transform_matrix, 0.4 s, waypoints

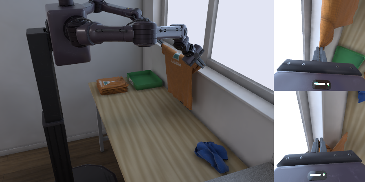R 713 -256 424, 71 0 -70, -70 0 -71, 5. L 712 250 425, 71 0 -70, -70 0 -71, 2. Base. Camera -65 -1270 892, 32 83 -45, 93 -36 -1
right matrix: 0.003 -0.705 0.710 0.713 -1.000 0.001 0.005 -0.256 -0.004 -0.710 -0.705 0.424; gripper: 0.005
left matrix: 0.001 -0.701 0.713 0.712 -1.000 -0.001 0.001 0.250 0.000 -0.713 -0.701 0.425; gripper: 0.002
base: 0.000 0.000 0.000

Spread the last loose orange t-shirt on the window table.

right matrix: 0.003 -0.705 0.709 0.713 -1.000 0.001 0.005 -0.257 -0.004 -0.709 -0.705 0.422; gripper: 0.006
left matrix: 0.002 -0.702 0.712 0.713 -1.000 -0.001 0.002 0.249 -0.001 -0.712 -0.702 0.423; gripper: 0.000
